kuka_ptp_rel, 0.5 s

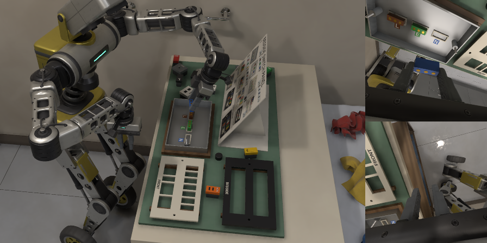R joints 94 55 -93 132 92 -89 -33, 320 -180 130, 0 0 -100, -94 -34 0, 24. L joints 100 23 -98 74 -56 95 80, 451 78 185, -38 -18 -91, 49 -87 -3, 45. Torso joints 401. Base. Camera 1015 -1145 1311, -33 66 -67, 89 45 1

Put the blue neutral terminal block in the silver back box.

L: PTP_REL {A1 -11.13, A2 -7.88, A3 -2.55, A4 -9.21, A5 -4.93, A6 -4.90, A7 -12.41}
L: GRIP(34.5)
